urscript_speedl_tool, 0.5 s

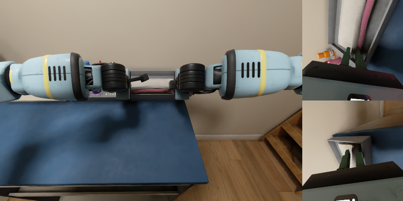R 114 341 418, -1 73 68, 0 68 -73, 16. L -104 341 423, 1 73 69, 1 69 -73, 16. Base. Head 0 45. Camera 389, 0 71 71, 100 0 0

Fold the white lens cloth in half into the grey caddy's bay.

speedl(in_tool([0.000, 0.003, -0.030, 0.00, 0.00, 0.00]), a=5) # right
rq_move(217) # right
speedl(in_tool([0.000, 0.009, -0.034, 0.00, 0.00, 0.00]), a=5) # left
rq_move(217) # left
set_base([0.000, 0.000, 0.000])
set_head([0.00, 0.00])
